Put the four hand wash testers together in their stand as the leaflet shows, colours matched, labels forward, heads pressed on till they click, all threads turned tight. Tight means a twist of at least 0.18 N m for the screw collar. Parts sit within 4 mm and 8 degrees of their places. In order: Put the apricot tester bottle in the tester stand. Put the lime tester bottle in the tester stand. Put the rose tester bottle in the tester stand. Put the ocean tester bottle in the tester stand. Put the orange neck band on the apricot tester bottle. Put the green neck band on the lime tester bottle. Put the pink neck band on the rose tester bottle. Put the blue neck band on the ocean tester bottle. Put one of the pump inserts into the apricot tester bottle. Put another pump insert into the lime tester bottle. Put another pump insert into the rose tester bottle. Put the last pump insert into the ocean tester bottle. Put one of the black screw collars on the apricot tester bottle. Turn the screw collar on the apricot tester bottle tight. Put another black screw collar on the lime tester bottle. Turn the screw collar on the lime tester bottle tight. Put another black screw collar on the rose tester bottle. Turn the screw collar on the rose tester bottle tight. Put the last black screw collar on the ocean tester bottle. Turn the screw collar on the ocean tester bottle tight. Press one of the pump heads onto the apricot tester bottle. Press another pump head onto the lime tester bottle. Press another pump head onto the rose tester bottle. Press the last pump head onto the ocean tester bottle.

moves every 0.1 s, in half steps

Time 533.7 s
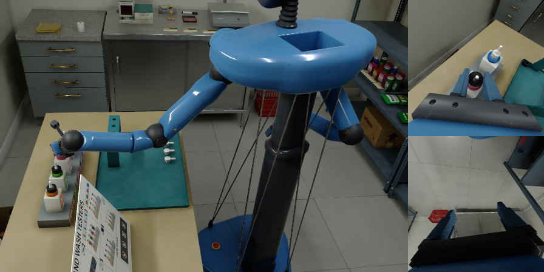C536 R611787669478585547410500457094e663718574 L368751565454565560579500561032e467726563

hold
L500500500500500500516
hold
hold
hold
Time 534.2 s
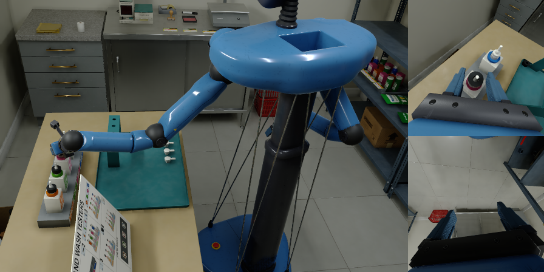C536 R611787669478585547410500457094e663718574 L368751565454565560579500561048e467726563

hold
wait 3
L500506500481502485500
L502510500462502470500
L502508500455502466500
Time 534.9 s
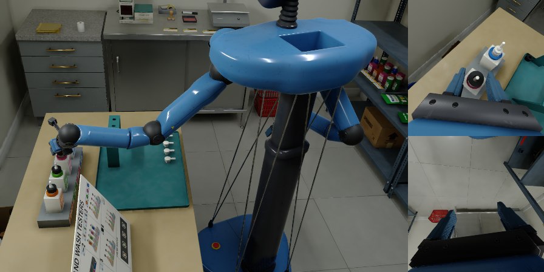C536 R611787669478585547410500457094e663718574 L369752565462577550579500561048e463723565

L502506500453502466500
L504504497455502466500
L503502495455502466500
L503500495455502466500
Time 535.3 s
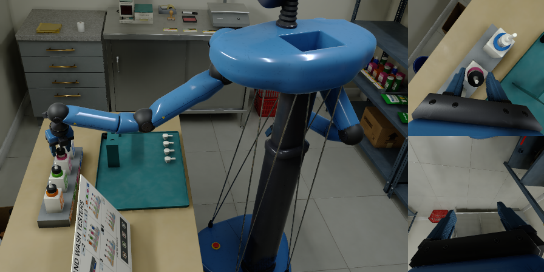C536 R611787669478585547410500457094e663718574 L369754564483595524580500560048e453713572

L506500497458502469500
L504500499474500482500
L500498500491500494500
hold
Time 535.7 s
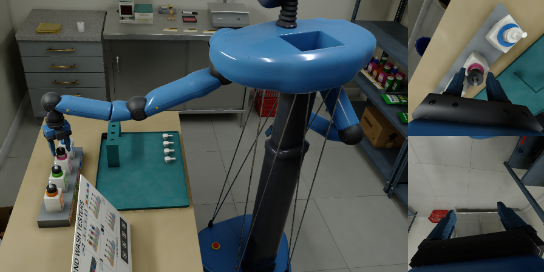C536 R611787669478585547410500457094e663718574 L370754564501600500581500559048e448704577

hold
L502500500500500500460
L500500500500500500460
L500500502500500500460
